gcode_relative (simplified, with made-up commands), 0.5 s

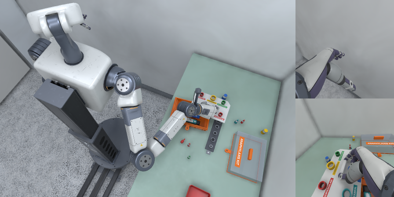R 287 -608 123, 70 -6 -72, -5 -100 3, 28, tips 13 17 124, 14 76 125, 7 45 62, -10 43 56, -22 42 51. L 483 306 234, 53 -52 -67, -70 -71 0, 96, tips 15 12 123, 21 -106 124, 4 -106 125, -13 -107 122, -28 -104 102. Base. Camera -302 -505 1171, 41 21 -89, 41 -91 -2

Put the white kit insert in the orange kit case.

T1 G91 G1 X-51.0 Y70.3 Z-18.7 A-0.4 B-0.1 C8.4 S13.3
T1 M100 (thumb) 1.0 -0.1 0.0
